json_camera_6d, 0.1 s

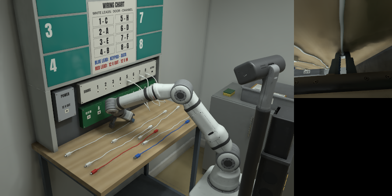R -92 127 1570, 40 38 84, -83 -24 50, 11. Base. Camera 774, 2 -91 -41
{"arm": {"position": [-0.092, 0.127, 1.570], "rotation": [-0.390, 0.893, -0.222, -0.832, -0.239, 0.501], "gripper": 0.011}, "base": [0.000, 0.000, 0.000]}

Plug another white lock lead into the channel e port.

{"arm": {"position": [-0.091, 0.116, 1.566], "rotation": [-0.391, 0.893, -0.223, -0.832, -0.239, 0.501], "gripper": 0.000}, "base": [0.000, 0.000, 0.000]}
